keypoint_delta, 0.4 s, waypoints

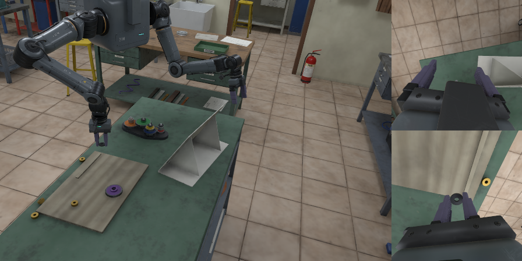R -376 919 1273, 0 100 0, -99 0 -12, 29. L 311 805 1622, 27 94 -21, -61 0 -79, 94. Base. Camera 1031, 4 54 84, 100 -8 0

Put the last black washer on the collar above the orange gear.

R549500636473501496529501503 L500500500
